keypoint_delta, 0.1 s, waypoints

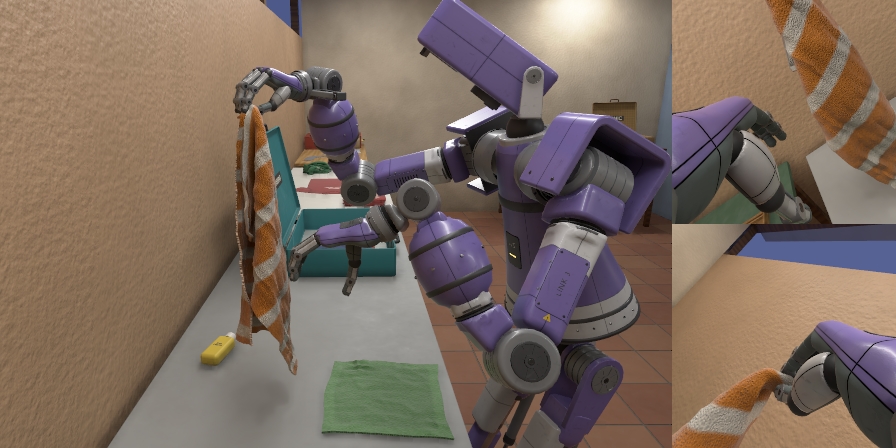R -169 51 966, -55 66 -52, -42 -75 -52, 0, tips 15 46 121, 19 60 126, 4 57 124, -13 53 122. L -32 336 802, -35 94 2, 93 35 -7, 80, tips 15 1 125, 21 -94 126, 4 -94 125, -12 -95 122. Base. Camera 683, -1 28 96, 100 2 0

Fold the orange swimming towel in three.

R498505500500502500500502500t504522488i501478490m501492496r500501500 L499504500502499500502501500t500500500i500500500m500500500r500500500 B500500500
